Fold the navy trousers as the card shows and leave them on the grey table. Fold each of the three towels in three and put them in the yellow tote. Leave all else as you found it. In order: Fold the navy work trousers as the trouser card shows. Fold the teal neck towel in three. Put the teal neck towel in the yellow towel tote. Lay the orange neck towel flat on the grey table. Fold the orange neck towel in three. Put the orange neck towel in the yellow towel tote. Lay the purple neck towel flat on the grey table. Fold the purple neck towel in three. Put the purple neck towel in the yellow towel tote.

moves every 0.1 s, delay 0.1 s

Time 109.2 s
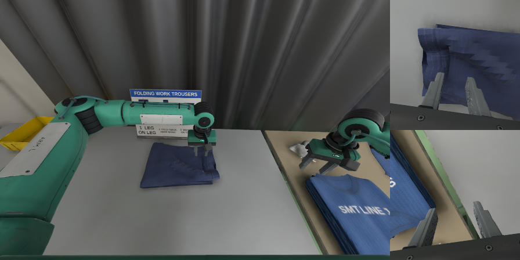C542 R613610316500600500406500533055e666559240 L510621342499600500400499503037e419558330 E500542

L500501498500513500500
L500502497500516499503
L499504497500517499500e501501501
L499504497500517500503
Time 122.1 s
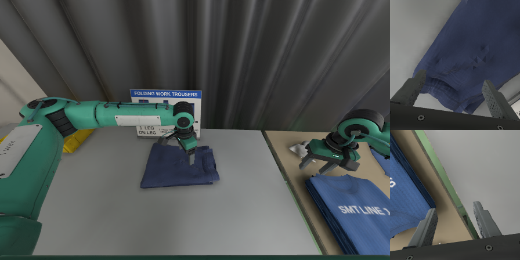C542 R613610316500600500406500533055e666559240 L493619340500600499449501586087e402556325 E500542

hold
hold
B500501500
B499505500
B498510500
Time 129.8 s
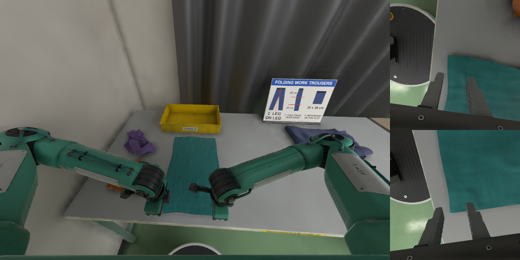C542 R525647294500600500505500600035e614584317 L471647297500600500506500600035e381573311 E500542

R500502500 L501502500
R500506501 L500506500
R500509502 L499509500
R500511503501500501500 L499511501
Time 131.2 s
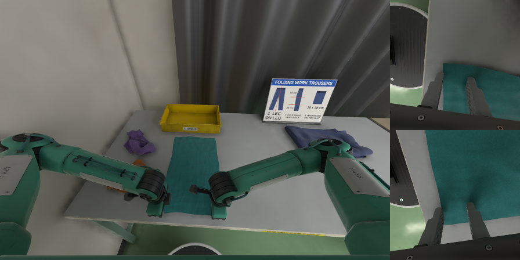C542 R525655296499600500505500600035e615589316 L470655298500600500506500600035e381578310 E500542

R500501499 L500502499
R500501499 L500502499
R500502499
L501501499
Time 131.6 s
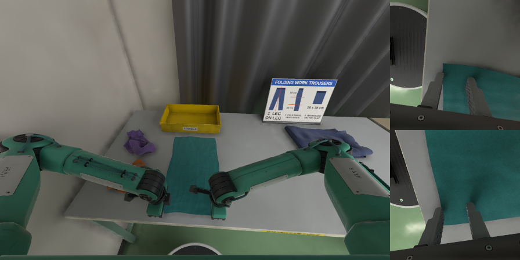C542 R525656296499600500505500600035e615589315 L470656298500600500506500600035e381578310 E500542

R500501499 L501502499
R500501499 L500502499
R500501499 L500502499
R500501499 L500502499
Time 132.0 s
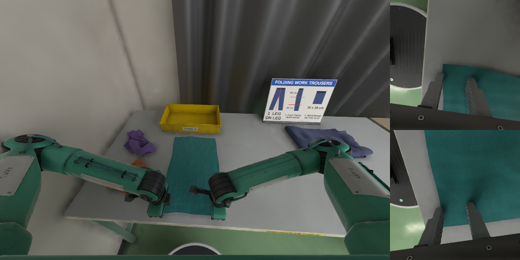C542 R525657296499600500505500600035e614590315 L470657298500600500506500600035e381579310 E500542

R500501499
hold
hold
R500501499500500500494 L500502499500500500494
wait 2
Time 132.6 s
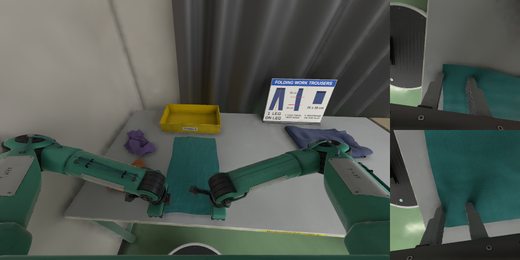C542 R525657296499600500505500600029e614590316 L470657298500600500506500600029e381579310 E500542

hold
R500501500500501500494 L500501500500500500494
hold
hold
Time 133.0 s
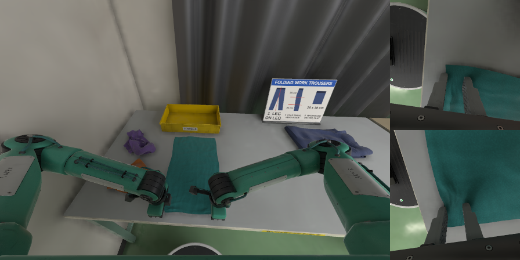C542 R525657297500600500506500600024e614590316 L470657298500600500506500600024e381579310 E500542

hold
R501501500500500500494 L500502499500500500493
hold
hold
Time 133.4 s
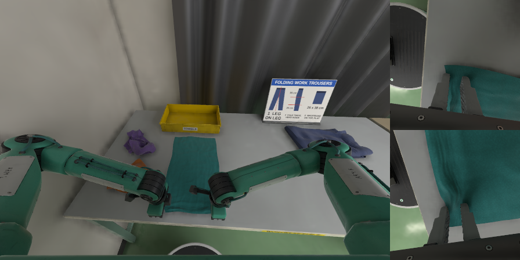C542 R525657297499600500506500600018e615590316 L470657298500600500506500600017e381579310 E500542

L500501499
R500502499501500500493 L500501499500500500494
hold
R500501499
L500502499
R501501500500500500496 L500502499500500500496
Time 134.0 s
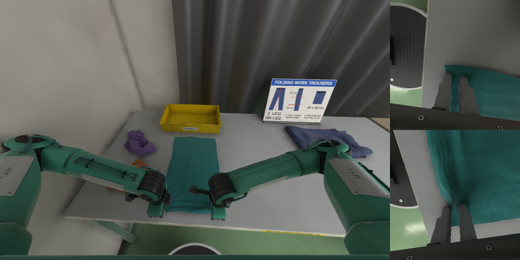C542 R525657296499600501506499600012e614590316 L470657298500600500506500600012e381579310 E500542

hold
L500501500
hold
L500502500500500500495
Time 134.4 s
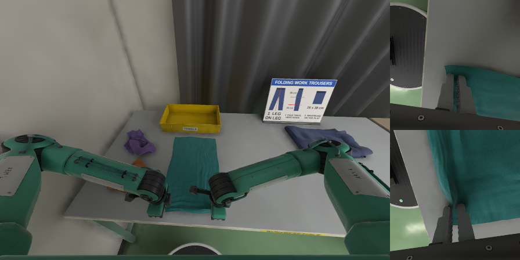C542 R525657297499600501505499600009e615590315 L470657298500600500506500600006e381579310 E500542

hold
R501502499
L500501500
hold
hold
R501501500 L500502500
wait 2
L500501500
hold
R501502499
L500502499
hold
R501501500
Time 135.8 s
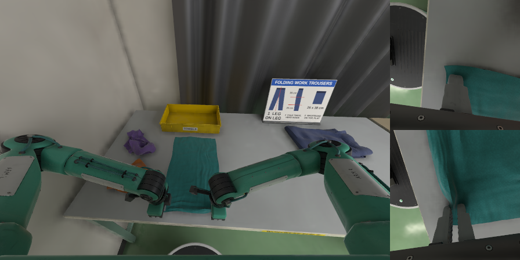C542 R525657297499600501505499600009e615590315 L470657298500600499506501600000e381579310 E500542

L500501500
hold
hold
L500502500
R501502499
hold
hold
hold
R501501500
L500501500
hold
hold
L500502500
R501502499
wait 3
R501501499
L500501500
hold
hold
L500502500
hold
R500502500
hold
hold
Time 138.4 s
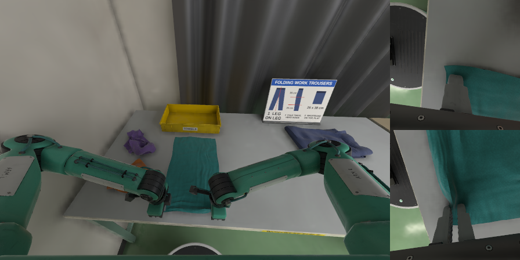C542 R525657297499600501505499600009e615590316 L470657298500600499506501600000e381579310 E500542

R501501499
L500501500
hold
hold
L500502500
hold
R501502500
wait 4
L500501500
R501501499
hold
L500502500
hold
hold
L500499500
L500496500501499500523
L500495500
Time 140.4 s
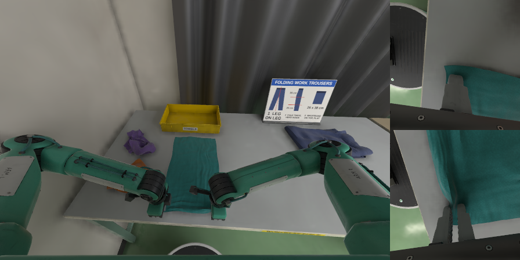C542 R525656296499600501505499600009e615590315 L470656298500600500505500600001e381579310 E500542

L500494501500500500540
L500496503500500500523
L500499504
L501502502
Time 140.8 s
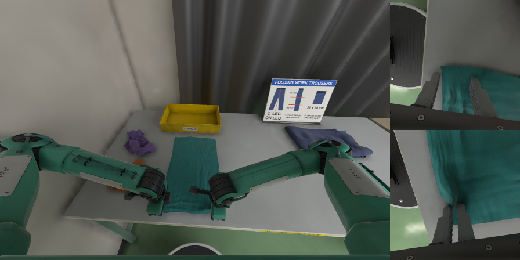C542 R525657296499600501505499600009e615590315 L470655299500600500505500600046e381578310 E500542

L501503500
hold
hold
hold
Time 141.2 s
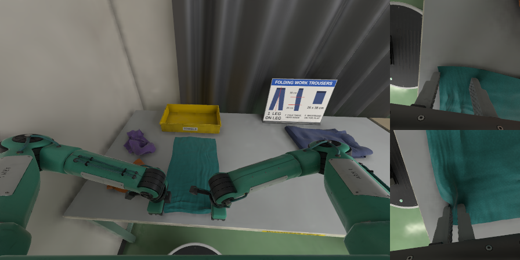C542 R525657296499600501505499600009e615590315 L470656300500600500505500600046e381578310 E500542

L500500499
L500502499
L500503499
L500503500
L500503500
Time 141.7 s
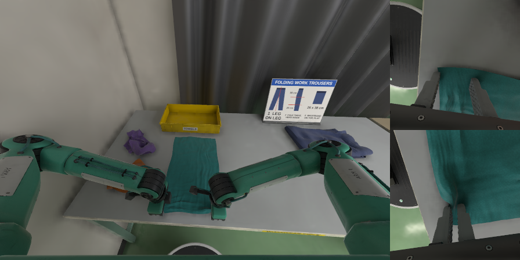C542 R525657296499600501505499600009e615590315 L470657300500600500505500600046e381579310 E500542

hold
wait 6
L500503500500500500496
hold
hold
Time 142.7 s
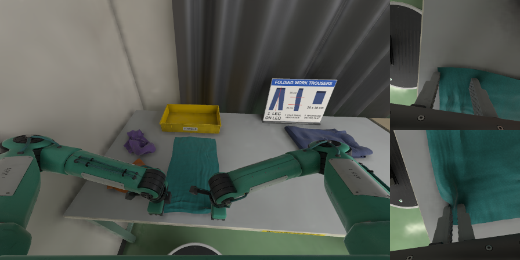C542 R525657297499600501505499600009e615590315 L470657300500600500505500600043e381579310 E500542

L500502499
L500502499500500500495
hold
L500503499
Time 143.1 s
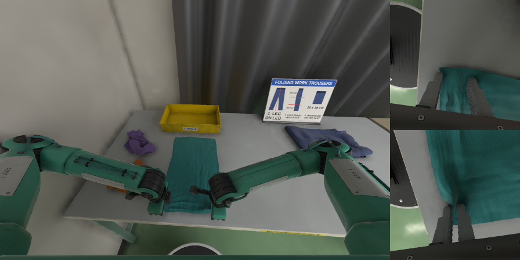C542 R525657296499600501505499600009e615590315 L470657300500600500505500600038e381579310 E500542

hold
L500503499500500500495
hold
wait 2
L500502500500500500495
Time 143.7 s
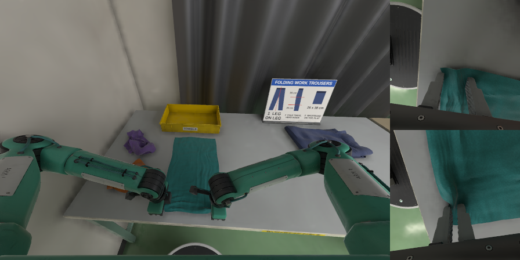C542 R525657297499600501505499600009e615590315 L470657300500600500505500600034e381579310 E500542

hold
L500503499
hold
L500503499500500500495
hold
